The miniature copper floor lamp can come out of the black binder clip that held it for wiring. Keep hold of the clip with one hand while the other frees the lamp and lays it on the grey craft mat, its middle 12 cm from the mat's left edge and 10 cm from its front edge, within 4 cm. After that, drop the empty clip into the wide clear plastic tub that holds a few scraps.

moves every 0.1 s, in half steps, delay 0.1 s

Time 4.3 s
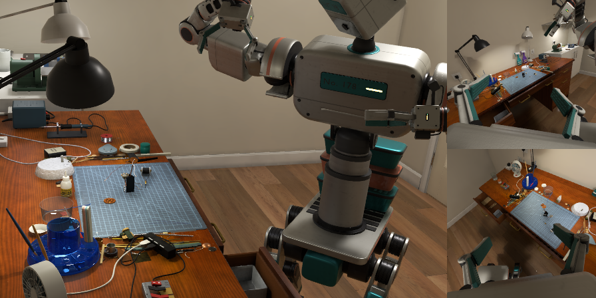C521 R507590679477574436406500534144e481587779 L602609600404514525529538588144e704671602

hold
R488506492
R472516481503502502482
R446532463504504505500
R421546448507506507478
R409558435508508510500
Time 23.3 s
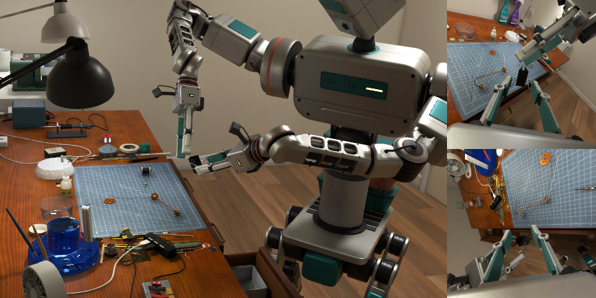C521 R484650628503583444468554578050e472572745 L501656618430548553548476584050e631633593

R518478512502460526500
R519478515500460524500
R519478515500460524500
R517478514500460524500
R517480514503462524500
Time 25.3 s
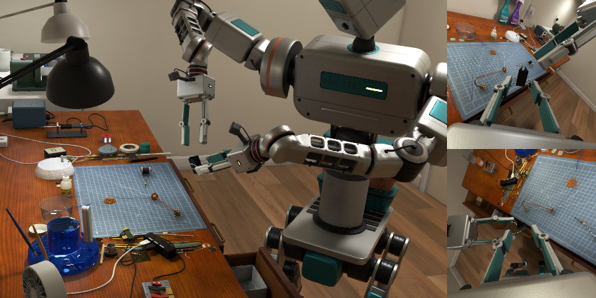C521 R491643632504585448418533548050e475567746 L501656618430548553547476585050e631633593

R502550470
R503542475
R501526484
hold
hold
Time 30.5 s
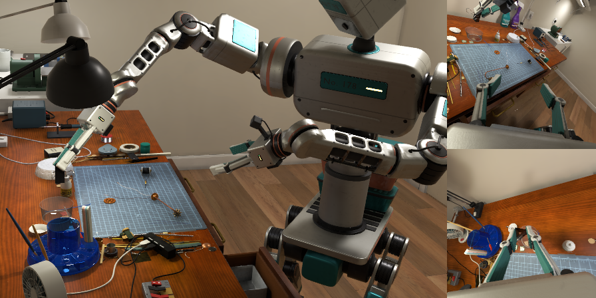C521 R404654598450571450453526584025e474577700 L514648609430548553548476585100e642630585

R489544495
R486570493
R487582494e493552478
R493574495
R497562498500500500515
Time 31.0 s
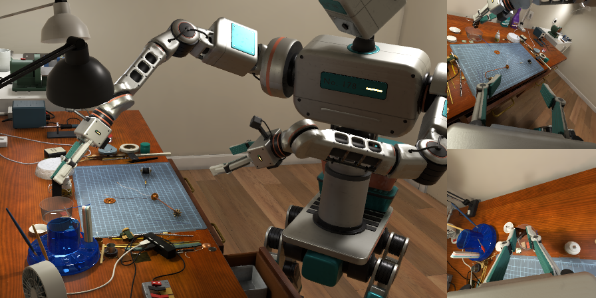C521 R402665597450571451453526584025e473583697 L514648609430548553548476585100e642630585

R498538499
hold
hold
hold
hold
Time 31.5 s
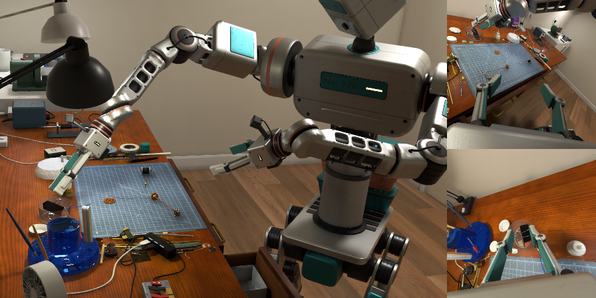C521 R402671597450571450453526584040e473588695 L514648609430548553548476585100e642630585

R502480504
R505454506500500500510
R513418513
R522398520500500500534
R532388531
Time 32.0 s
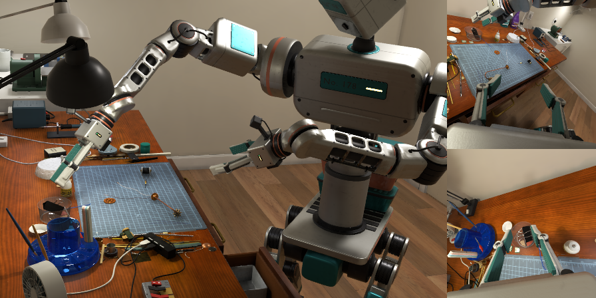C521 R403663598450571450453526584057e473584697 L514648609430548553548476585100e642630585

R539390539500500500517
R537406538
R530428530
R518460520
R509482508
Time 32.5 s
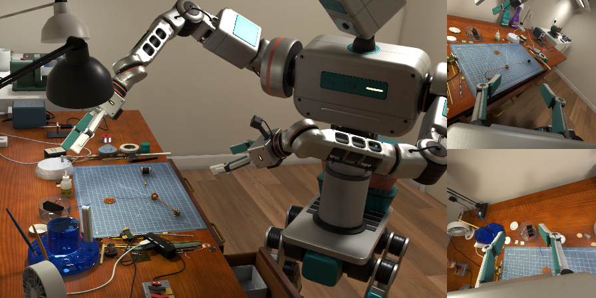C521 R410643605450571450453526584085e475569709 L514648609430548553548476585100e642630585

L500500500
R502498501
hold
hold
hold
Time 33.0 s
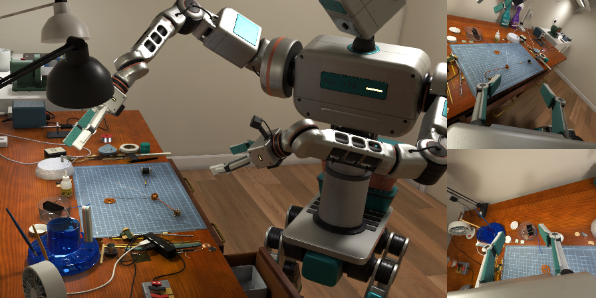C521 R411642606450571450453526584085e475567711 L514648609430548553548476585100e642630585

hold
hold
hold
hold
hold
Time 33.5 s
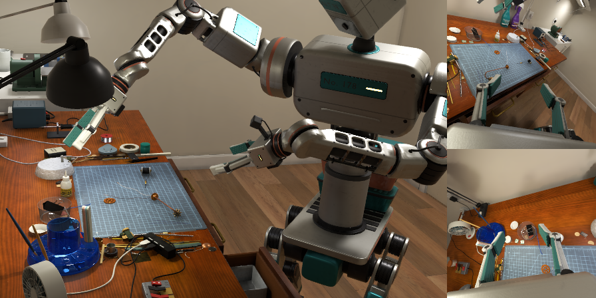C521 R411642606450571450453526584085e475567711 L514648609430548553548476585100e642630585

hold
hold
hold
hold
hold
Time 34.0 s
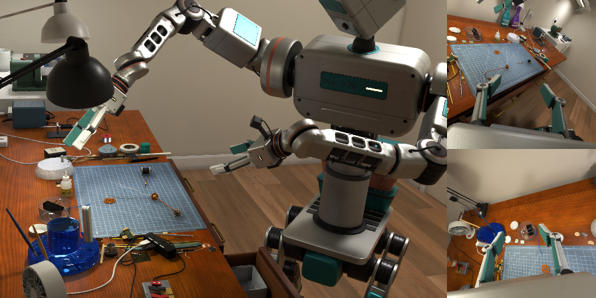C521 R411642606450571450453526584085e475567711 L514648609430548553548476585100e642630585

done
